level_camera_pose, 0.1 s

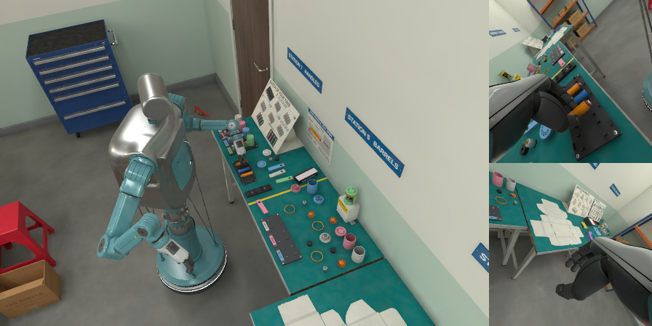R -316 1206 668, 1 100 0, 82 -1 -57, 38, tips 15 20 125, 21 73 125, 4 73 125. L -127 1494 1482, 4 100 -8, -39 9 92, 12, tips 15 -33 124, 21 -60 125, 4 -61 125. Base. Camera 1536, -5 71 70, 100 7 0
R421802417501600500582499443038t500500500i500500500m500500500 L468873620504600492461509592012t500500500i500500500m500500500 B500500500

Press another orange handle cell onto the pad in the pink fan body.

Rt500499500 L467870624505600493447509584000t501486496i500508497m500506498
